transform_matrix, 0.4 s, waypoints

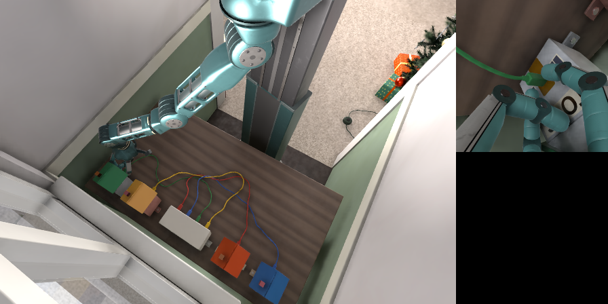R 494 -282 45, 45 10 -89, 87 18 46, 32, tips 0 29 107, 19 11 152, -19 11 152. Base. Camera 463 308 1083, -29 -29 -91, -70 72 -1
matrix: -0.209 0.868 0.451 0.494 0.978 0.185 0.097 -0.282 0.001 0.461 -0.887 0.045; gripper: 0.032; thumb: 0.000 0.029 0.107; index: 0.019 0.011 0.152; middle: -0.019 0.011 0.152
base: 0.000 0.000 0.000

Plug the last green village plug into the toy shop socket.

matrix: -0.215 0.849 0.483 0.460 0.977 0.187 0.107 -0.280 0.001 0.495 -0.869 0.070; thumb: 0.000 0.029 0.106; index: 0.019 0.010 0.152
